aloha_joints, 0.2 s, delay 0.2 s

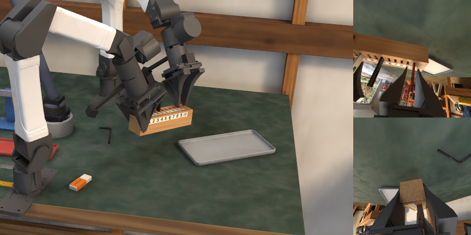R joints 54 -4 120 38 92 0, 251 -47 79, 29 34 -90, -80 61 -3, 50. L joints 38 -2 114 34 86 3, 337 70 108, 41 -39 -83, 60 79 -8, 24. Camera 612 -1382 755, -17 89 -43, 98 21 5
[0.658, -0.039, 1.986, 0.599, 1.509, 0.054, 0.32, 0.940, -0.072, 2.087, 0.668, 1.602, 0.007, 0.66]

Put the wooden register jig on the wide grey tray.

[0.651, -0.131, 1.882, 0.803, 1.504, 0.046, 0.32, 0.940, -0.071, 2.086, 0.666, 1.602, 0.007, 0.53]
